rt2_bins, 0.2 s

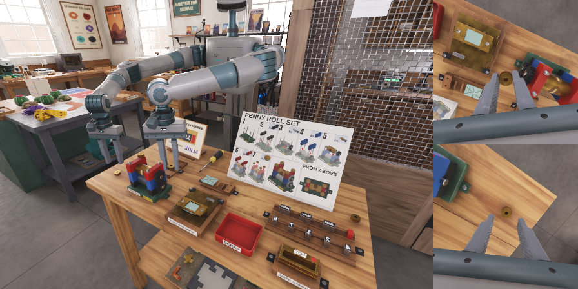R 767 -217 75, 0 0 -100, 41 -91 0, 48. L 757 120 152, 0 1 -100, 52 -85 -1, 27. Base. Camera 1173 557 538, -76 -46 -46, -51 86 -1

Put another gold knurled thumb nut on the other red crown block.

0 128 128 128 128 128 128 159 138 104 136 126 128 178 255 128 128 128
